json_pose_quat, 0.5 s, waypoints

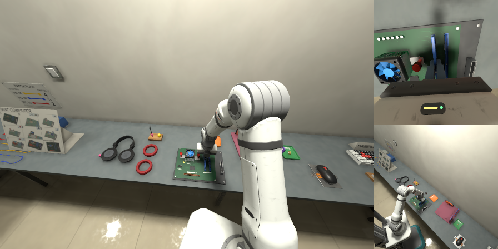R 441 254 46, 0 -1 -100, 32 -95 1, 5. Head 24 43. Camera -1 184 734, 67 30 -68, 41 -91 0
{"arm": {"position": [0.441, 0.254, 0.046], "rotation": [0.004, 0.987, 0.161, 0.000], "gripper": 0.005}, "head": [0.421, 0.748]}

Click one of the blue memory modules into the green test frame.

{"arm": {"position": [0.441, 0.254, 0.049], "rotation": [-0.001, 0.987, 0.161, 0.003], "gripper": 0.000}}
